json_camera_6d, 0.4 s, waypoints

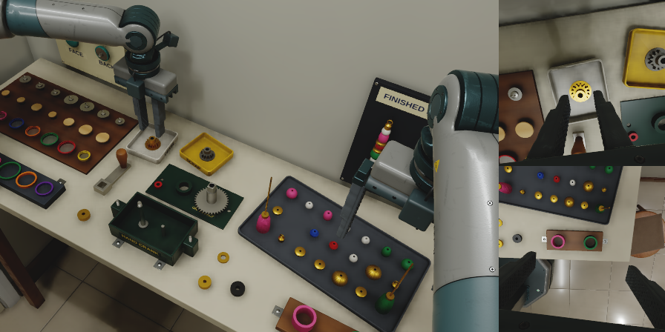R 192 118 617, -7 65 76, 83 46 -31, 128. L -226 -90 1058, -7 65 76, 89 38 -25, 34. Camera 822, 7 -65 -76
{"right": {"position": [0.192, 0.118, 0.617], "rotation": [0.551, -0.605, 0.575, 0.831, 0.459, -0.314], "gripper": 0.128}, "left": {"position": [-0.226, -0.090, 1.058], "rotation": [0.447, -0.657, 0.607, 0.892, 0.380, -0.245], "gripper": 0.034}}

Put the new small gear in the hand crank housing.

{"right": {"position": [0.191, 0.118, 0.617], "rotation": [0.551, -0.605, 0.575, 0.832, 0.458, -0.315], "gripper": 0.128}, "left": {"position": [-0.232, -0.069, 1.084], "rotation": [0.446, -0.655, 0.610, 0.892, 0.381, -0.243], "gripper": 0.034}}
